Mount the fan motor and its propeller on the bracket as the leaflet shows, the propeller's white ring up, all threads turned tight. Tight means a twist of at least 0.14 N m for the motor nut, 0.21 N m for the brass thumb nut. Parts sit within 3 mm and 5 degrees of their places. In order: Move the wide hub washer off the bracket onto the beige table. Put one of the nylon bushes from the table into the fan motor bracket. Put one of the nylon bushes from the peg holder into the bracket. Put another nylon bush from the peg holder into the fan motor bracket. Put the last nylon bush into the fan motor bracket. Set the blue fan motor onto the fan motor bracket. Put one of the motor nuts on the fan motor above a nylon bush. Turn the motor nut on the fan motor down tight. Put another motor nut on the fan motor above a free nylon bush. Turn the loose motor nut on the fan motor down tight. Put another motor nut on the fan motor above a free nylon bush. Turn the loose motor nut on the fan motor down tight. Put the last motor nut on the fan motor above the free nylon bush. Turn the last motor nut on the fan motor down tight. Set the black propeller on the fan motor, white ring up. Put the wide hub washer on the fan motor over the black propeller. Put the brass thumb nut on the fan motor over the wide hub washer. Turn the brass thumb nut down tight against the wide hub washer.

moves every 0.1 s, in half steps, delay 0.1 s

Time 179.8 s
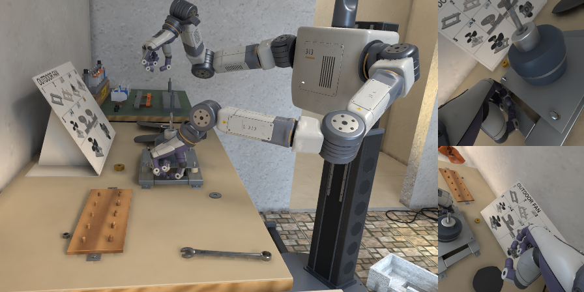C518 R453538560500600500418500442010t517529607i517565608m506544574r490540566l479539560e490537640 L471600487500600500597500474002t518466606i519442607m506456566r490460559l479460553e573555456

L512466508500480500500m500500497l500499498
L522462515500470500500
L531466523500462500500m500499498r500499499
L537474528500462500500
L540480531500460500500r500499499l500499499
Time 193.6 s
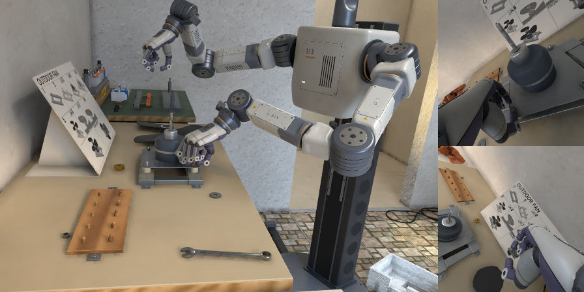C518 R453538560500600500418500442010t517529607i517565608m506544574r490540566l479539560e490537640 L488595497486599495592515536008t518470607i518437608m506456574r490460566l479461559e581562455

L498502490505500488500e490486496
L519500515506502484500t499498499e491490498
L525500526505500486500e492496503
L508498521t501500500
L492500509t502501501
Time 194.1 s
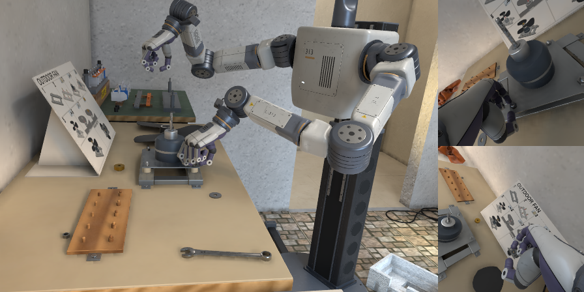C518 R453538560500600500418500442010t517529607i517565608m506544574r490540566l479539560e490537640 L490595499496600498593505537006t515468606i518437608m506456574r490460566l479461559e579561455

hold
hold
L500498500
hold
hold
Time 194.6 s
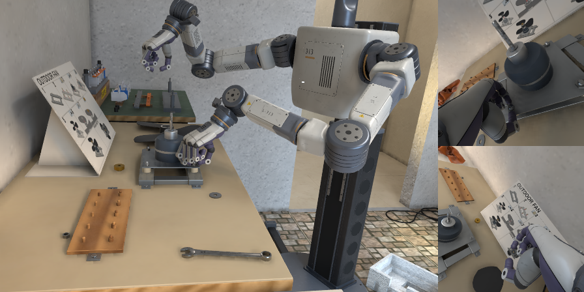C518 R453538560500600500418500442010t517529607i517565608m506544574r490540566l479539560e490537640 L489595499496600498593504537007t517469607i518437608m506456574r490460566l479461559e578561456

L500500497
L504502487
L512502478501500499500
L525502490504502493500
L532500510505502486500
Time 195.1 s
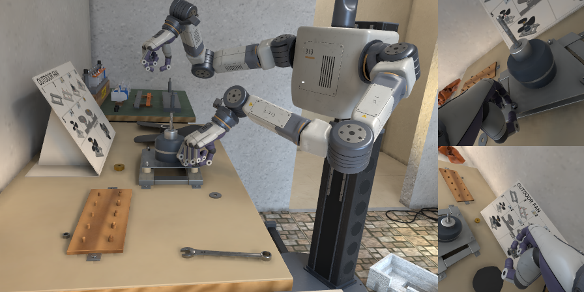C518 R453538560500600500418500442010t517529607i517565608m506544574r490540566l479539560e490537640 L491595497498600499593503537007t517469607i518437608m506456574r490460566l479461559e580561454

L511500515506500484500
L483500509506500487500
L475500512504500493500
L482500519
L494500522
